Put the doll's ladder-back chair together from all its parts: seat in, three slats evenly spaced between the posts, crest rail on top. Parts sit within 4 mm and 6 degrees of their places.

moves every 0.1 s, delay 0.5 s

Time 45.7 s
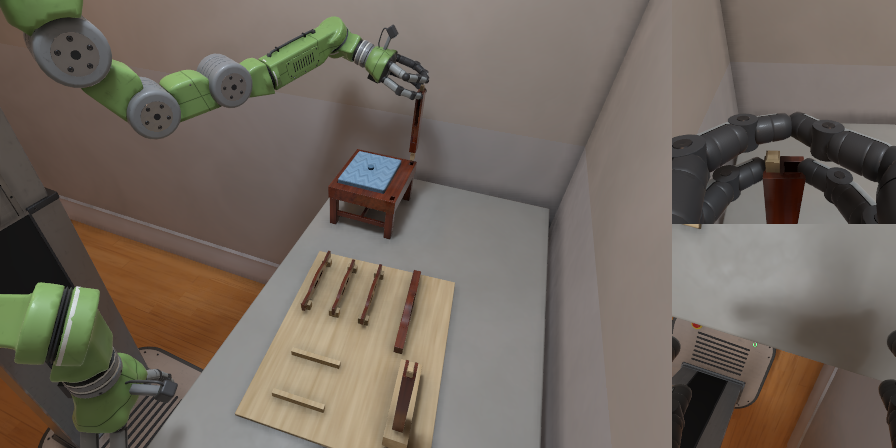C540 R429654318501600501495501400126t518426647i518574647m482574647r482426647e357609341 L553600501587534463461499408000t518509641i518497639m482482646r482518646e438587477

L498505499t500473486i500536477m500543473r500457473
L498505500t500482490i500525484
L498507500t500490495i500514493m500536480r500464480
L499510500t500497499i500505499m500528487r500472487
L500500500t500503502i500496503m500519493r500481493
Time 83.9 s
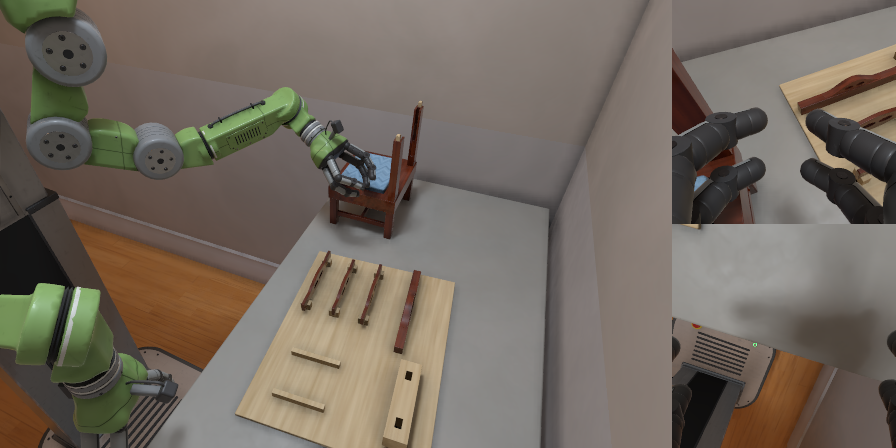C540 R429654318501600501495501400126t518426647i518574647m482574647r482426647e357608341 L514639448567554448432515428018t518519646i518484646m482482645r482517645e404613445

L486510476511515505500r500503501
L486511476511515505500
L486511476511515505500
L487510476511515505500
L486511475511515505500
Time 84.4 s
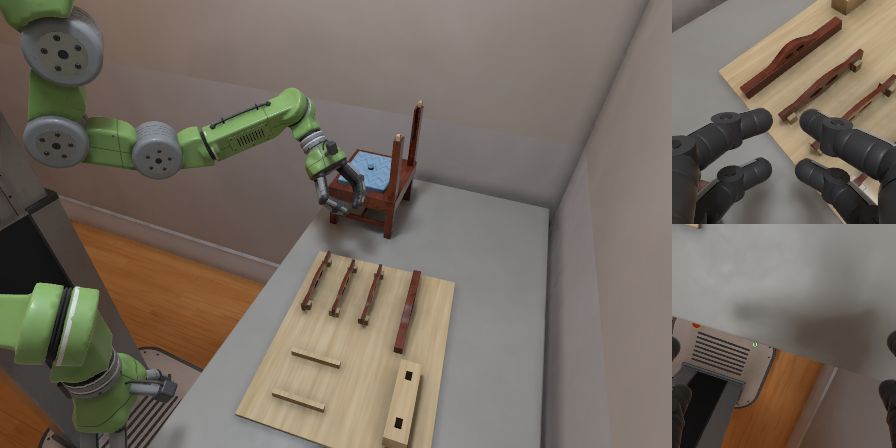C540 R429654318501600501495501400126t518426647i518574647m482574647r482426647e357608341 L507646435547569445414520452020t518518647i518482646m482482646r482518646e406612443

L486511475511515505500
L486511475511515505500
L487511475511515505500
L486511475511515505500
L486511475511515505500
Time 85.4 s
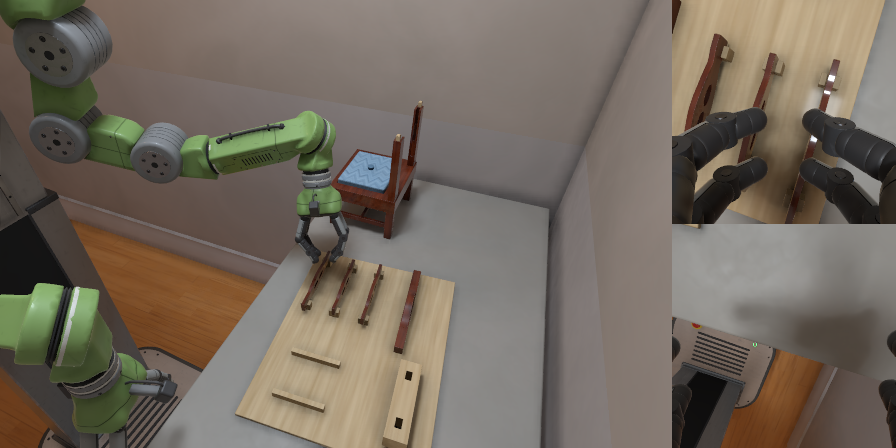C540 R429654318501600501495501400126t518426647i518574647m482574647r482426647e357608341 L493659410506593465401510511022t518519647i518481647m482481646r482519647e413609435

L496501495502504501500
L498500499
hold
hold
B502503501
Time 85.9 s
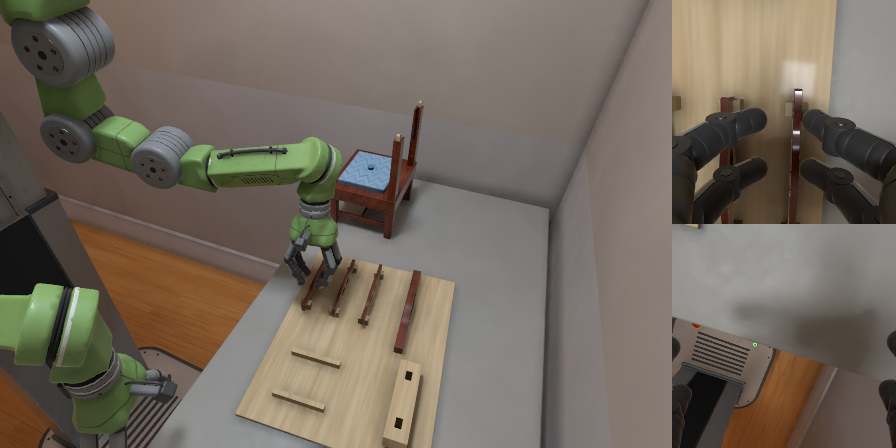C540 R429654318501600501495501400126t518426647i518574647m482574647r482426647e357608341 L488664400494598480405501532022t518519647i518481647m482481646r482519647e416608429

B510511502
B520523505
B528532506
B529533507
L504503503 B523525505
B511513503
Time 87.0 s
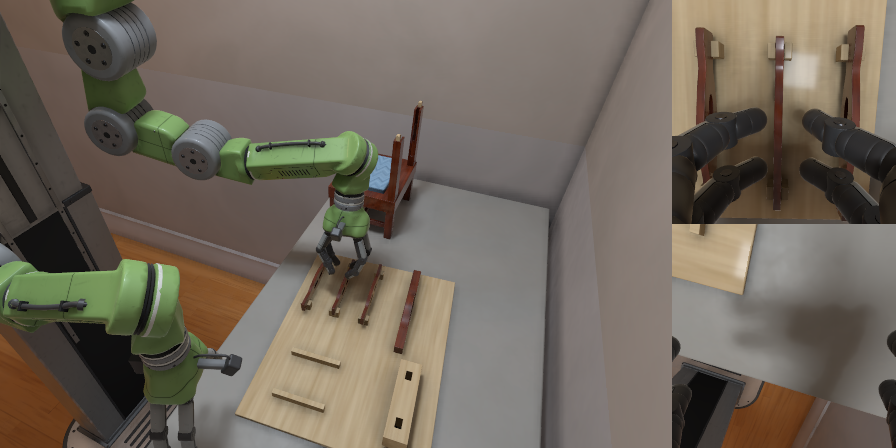C540 R451654329500600500497500400126t518426647i518574647m482574647r482426647e377608350 L507666412492598480405499531022t518519647i518481647m482481646r482519647e434608438

hold
hold
hold
hold
hold
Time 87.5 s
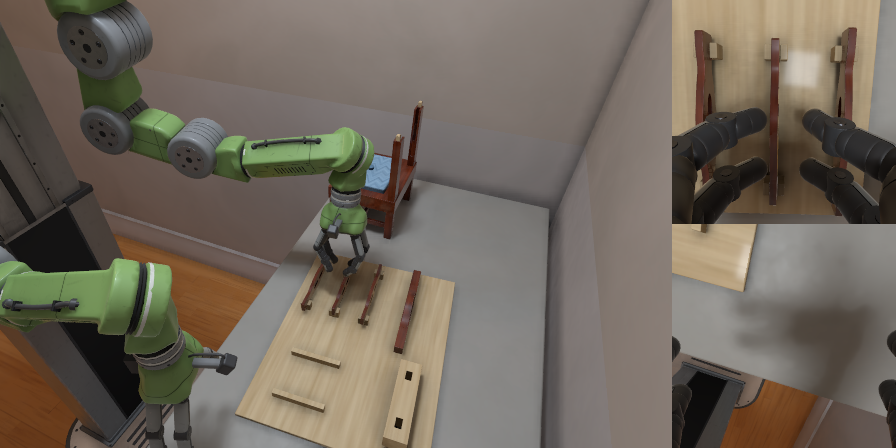C540 R447654327501600501497501400126t518426647i518574647m482574647r482426647e376608349 L504663410494598480405500531022t518519647i518481647m482481646r482519647e433608438

L500507499
L501516499t500498500i500502500m500502500r500498500
L500523499t500496499i500506499m500505499r500495499
L500524499t500499500i500502500m500501500r500498500
L499522500
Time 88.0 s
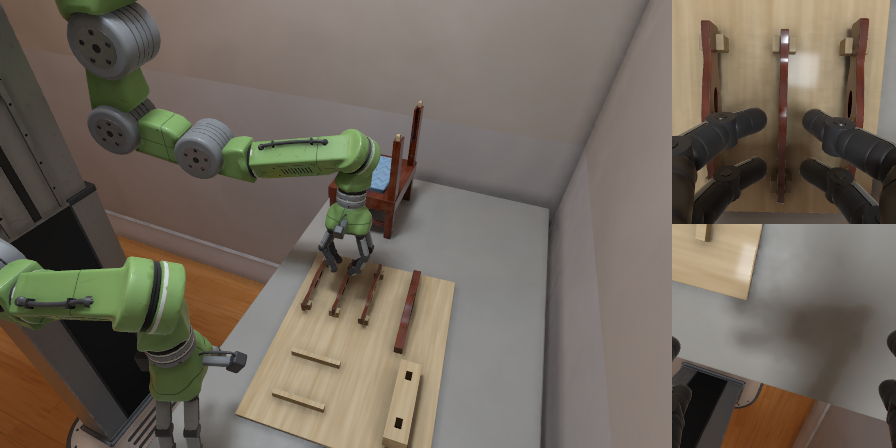C540 R448654328501600501498501400126t518426647i518574647m482574647r482426647e376608350 L505664411494598480405500531022t518519647i518481647m482481646r482519647e433608438

L498516500t500498500i500502500m500501500r500498500
L498509500t500495500i500505500m500504500r500495500
L499505500
Lt500496500i500505500m500504500r500495500
Lt500495500i500505500m500504500r500495500
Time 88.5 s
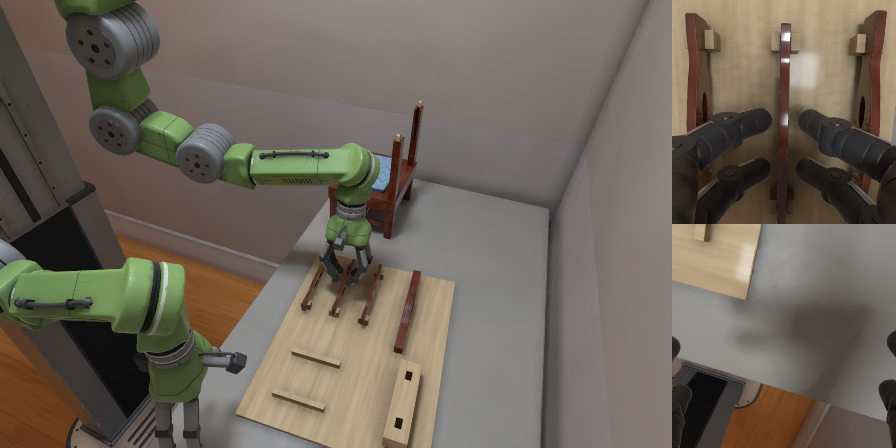C540 R449654328501600501497501400126t518426647i518574647m482574647r482426647e376608350 L505674410493598480405499531016t518516646i518484646m482484646r482516646e434612438

L499499500i500505500m500504500r500495500
Lt500501500i500500499m500504500r500499500
L499498500t500493497i500511495m500509496r500490496
L499491500t500481490i500528484m500525486r500474485
L499481502500500499500t500471483i500540473m500537474r500461472
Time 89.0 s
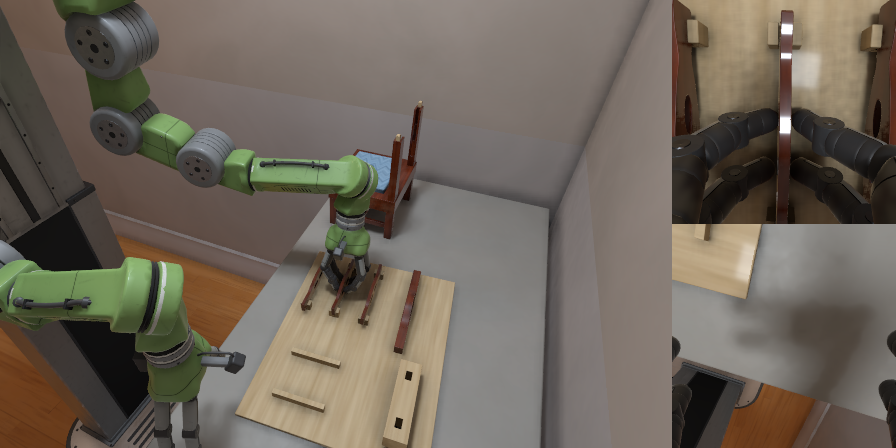C540 R449654328501600501497501400126t518426647i518574647m482574647r482426647e376608349 L505678410493598480405500531006t518511646i518489647m482488646r482511647e433613438

L500471509499500498500t500470480i500541469m500539471r500459469
L501465518498501496500i500541470
L503462529497501494500t500471481
L504462537497501492500
L504462541497501491500
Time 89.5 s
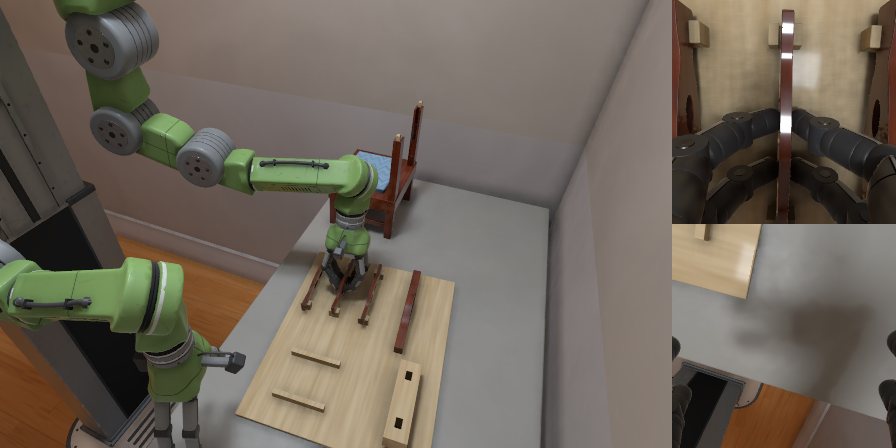C540 R449654328501600501497501400126t518426647i518574647m482574647r482426647e376608350 L505675410494598480405500531001t518509646i518492646m482491646r482508646e433612438

L505462542497501491500e494494512
Re501500500 L505462541497501491500e498499512
L505462541497501491500e500497512
Re500498500 L505462541497502492500e505497513
L505461541497502492500e506493514
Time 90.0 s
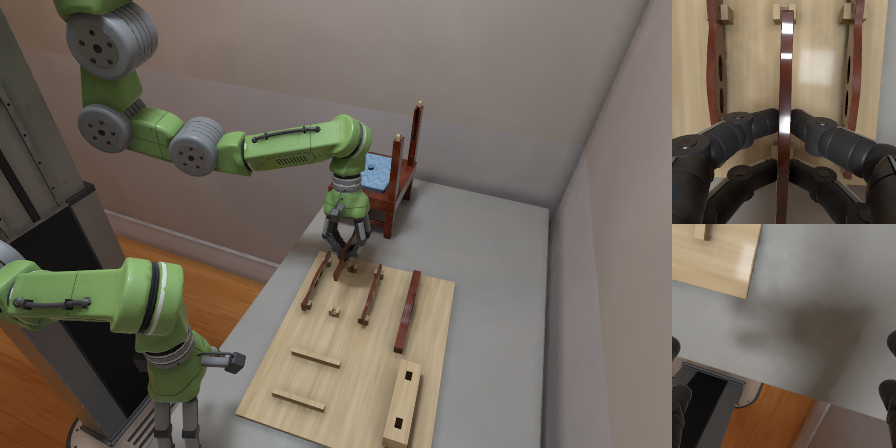C540 R449654328501600501497501400126t518426647i518574647m482574647r482426647e376608349 L507657423504597476406512532000t518508646i518492646m482491645r482507646e427607443

L506462541497501491500e508492516
L507462540496501491500e511490517
L509463540497501492500e514487519
L512463539497501493500e518484521
L515463538498501493500e520481522
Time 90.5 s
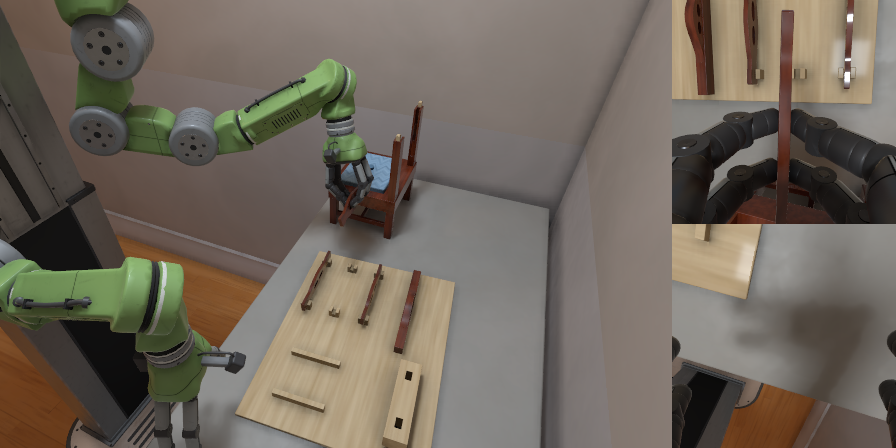C540 R449654328501600501497501400126t518426647i518574647m482574647r482426647e376608350 L510637445519593470410529533000t518508646i518492646m482491645r482507646e428605450

Re501504500 L519465537498501493500e522479523
Re501505500 L526467533499501495500e526473524
L533471528499501497500
L540477519501501499500
L543486512502500501500
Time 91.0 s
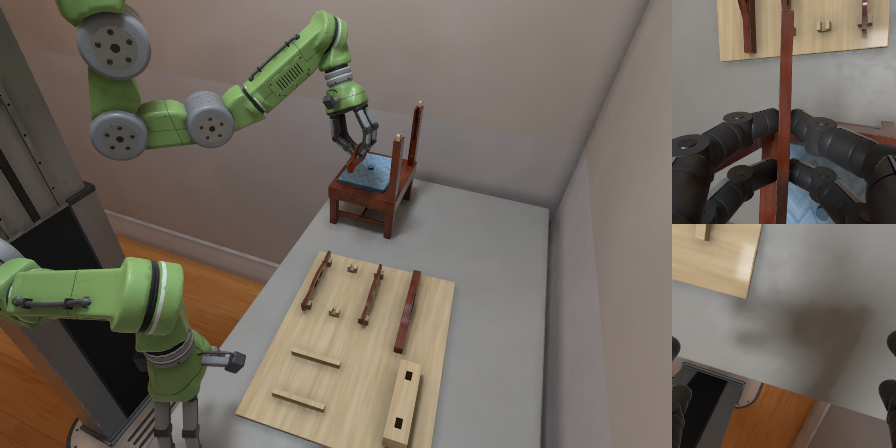C540 R449654328501600501498501400126t518426647i518574647m482574647r482426647e376607350 L516618465532588463416544532000t518508646i518492646m482491645r482507646e435598460

L538493506502500502500
L529500503502500502500
L516506501
L505509499
L498507498501499499500
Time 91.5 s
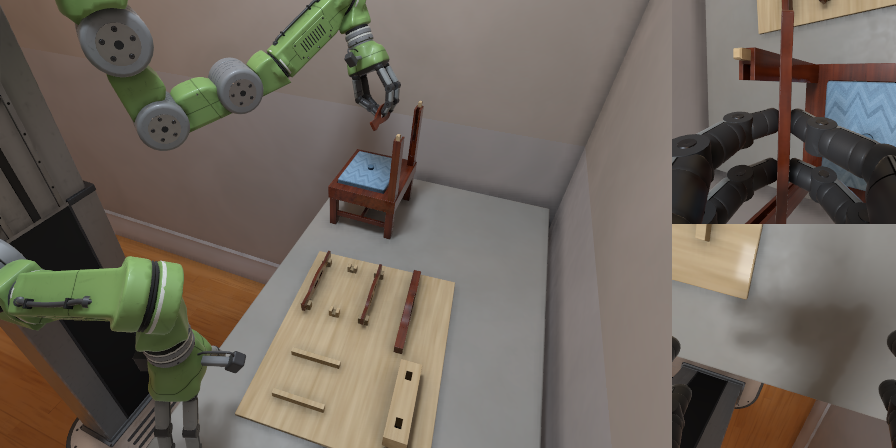C540 R449654328501600501498501400126t518426647i518574647m482574647r482426647e376609349 L532604480534585461419548534000t518508646i518492646m482491645r482507646e452583471

hold
L499500499
hold
hold
hold
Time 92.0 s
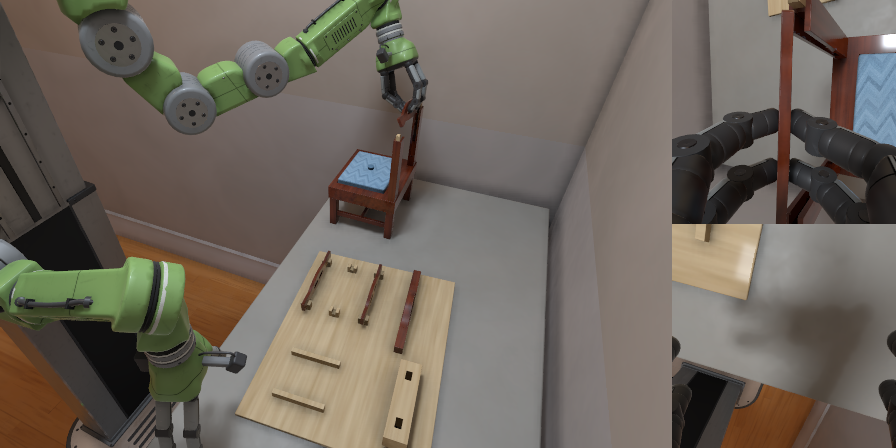C540 R449654328501600501497501400126t518426647i518574647m482574647r482426647e376609349 L543606482532587462418545535000t518508646i518492646m482491645r482507646e459581473

hold
L497498499
hold
L498498499
hold
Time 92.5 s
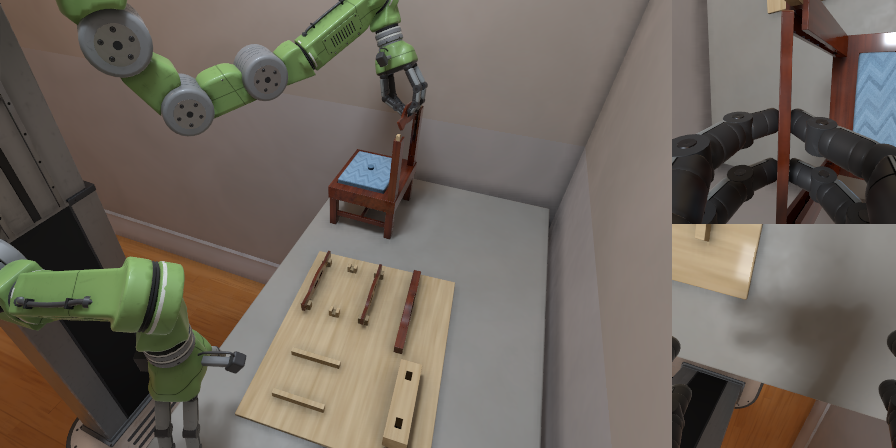C540 R449654328501600501497501400126t518426647i518574647m482574647r482426647e376609349 L543606482532587463418545535000t518508646i518492646m482491645r482507646e459582473

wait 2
L499504499
L499508499501499501500
L498509499
L498507499
L498505499500500501500
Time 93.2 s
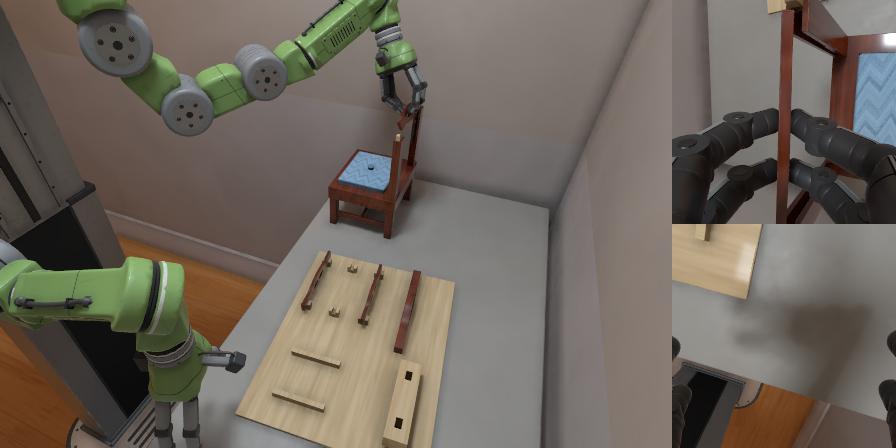C540 R449654328501600501497501400126t518426647i518574647m482574647r482426647e376609349 L543606482532587463418545535000t518508646i518492646m482491645r482507646e459581473

L498501500501500502500
L498500500502500505500
L498500500503500507500
L498499500504500507500
L499499500505500508500
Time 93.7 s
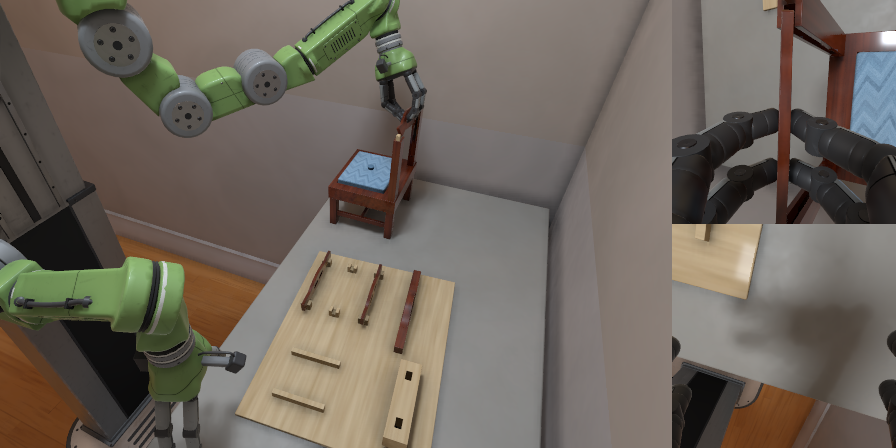C540 R449654328501600501497501400126t518426647i518574647m482574647r482426647e376609349 L543610482531588464417544535000t518508646i518492646m482491645r482507646e459584472

L500500499505500510500
L500500499505500511500
L500499499506500511500
L500500498506500510500
L500500498505500509500
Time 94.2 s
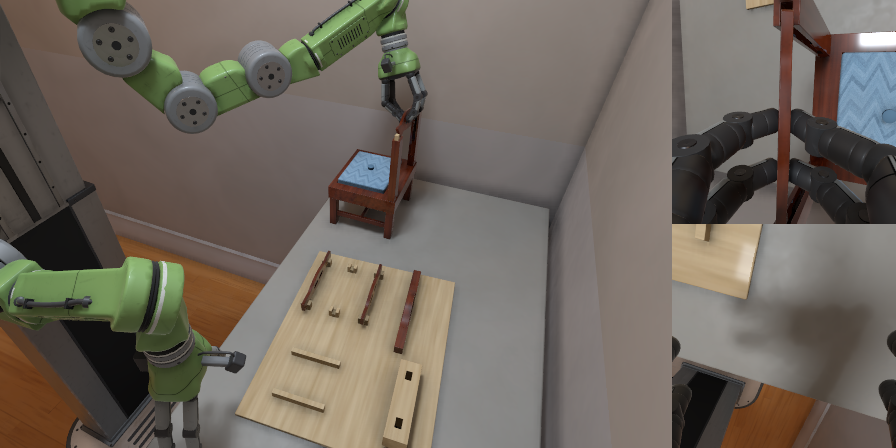C540 R449654328501600501497501400126t518426647i518574647m482574647r482426647e376609349 L543611482521593468413532537000t518508646i518492646m482491645r482507646e463578472

L500500498504500508500
L501500499504500507500
L501501499504500507500
L501503498503500505500e512496498
L501504497502500503500
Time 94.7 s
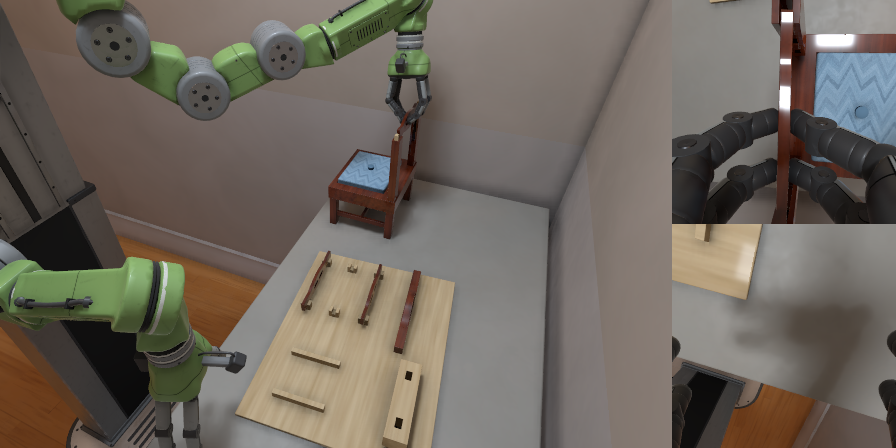C540 R449654328501600501497501400126t518426647i518574647m482574647r482426647e376609350 L543611481502597476408511539000t518508646i518492646m482491645r482507646e471567470

L500503498
hold
L498499499
hold
L498500499
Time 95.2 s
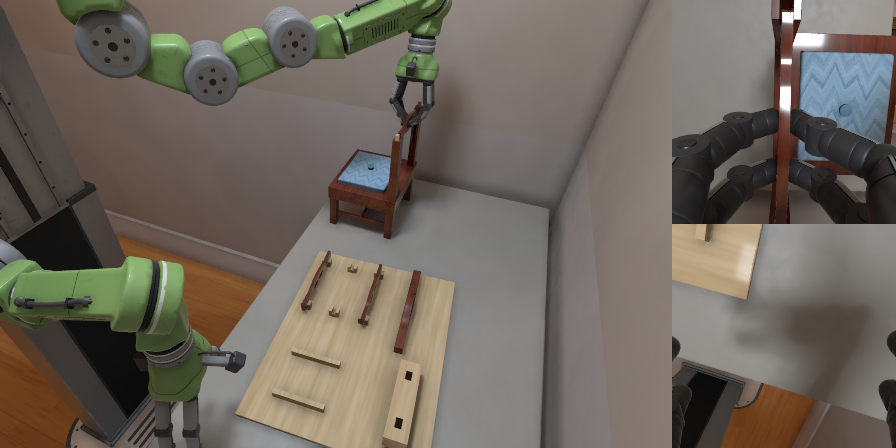C540 R449654328501600501498501400126t518426647i518574647m482574647r482426647e376609350 L544613481491598481408499539000t518508646i518492646m482491645r482507646e477563469

L499507499501500500500
L499515499502500499500
L498522499504500499500
L498525499504500498500
L498526499504500498500
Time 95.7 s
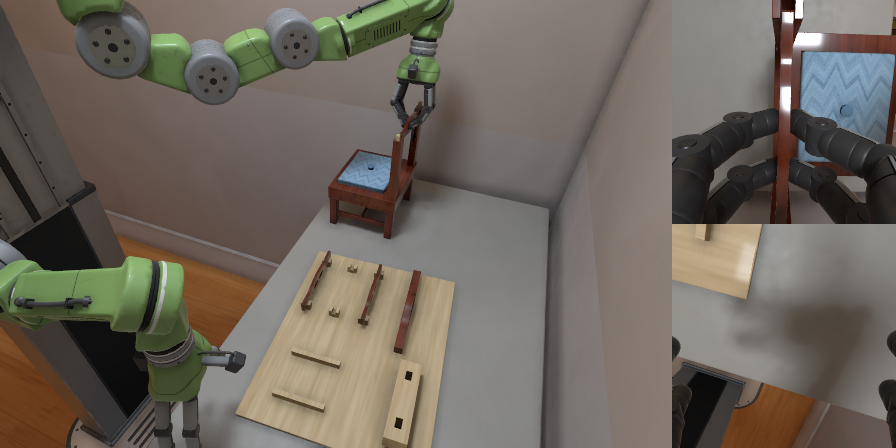C540 R449654328501600501497501400126t518426647i518574647m482574647r482426647e376609350 L544614481491598482408499539000t518508646i518492646m482491645r482507646e477563469

L498524500504500498500
L498518500
L498512499501500499500
L497507498
L497505497
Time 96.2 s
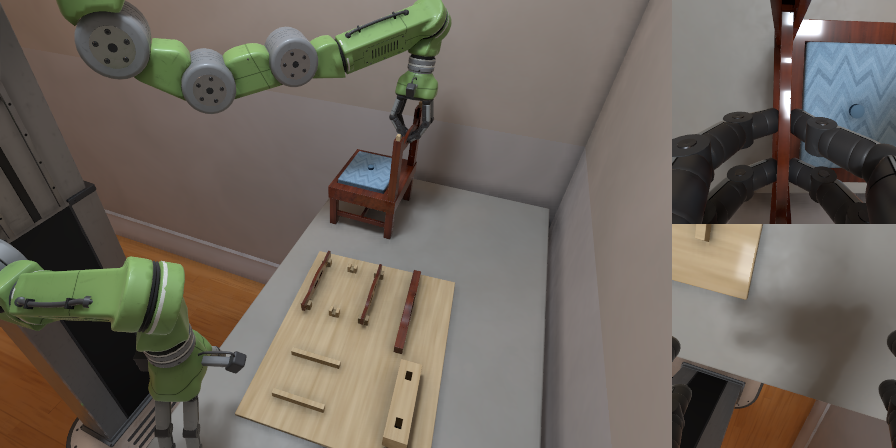C540 R449654328501600501497501400126t518426647i518574647m482574647r482426647e376609349 L545625481493599487408498539000t518508646i518492646m482491645r482507646e476574467

L497504497
L497506498e501508499
L498510499498500501500e502506502
L499514500496500502500
L499517501495500502500
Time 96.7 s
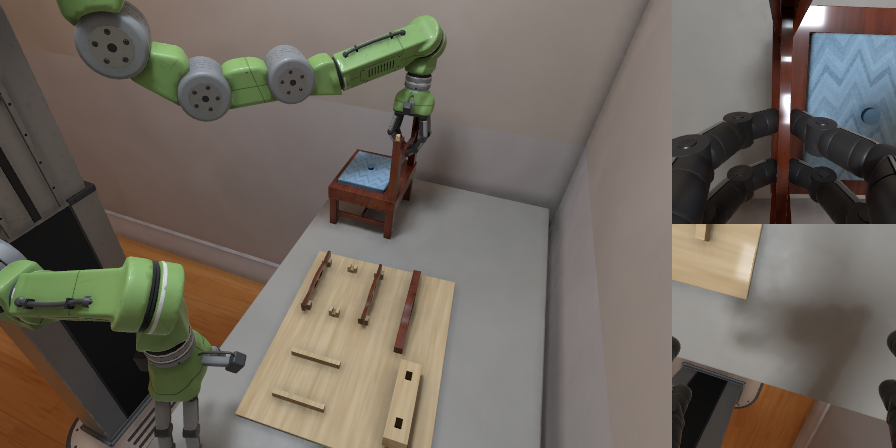C540 R449654328501600501497501400126t518426647i518574647m482574647r482426647e376609349 L544632481494599489408499539000t518508646i518492646m482491645r482507646e475580465

L499518502495500502500
L499514501
L499509500
L498504499500500499500
L498501499
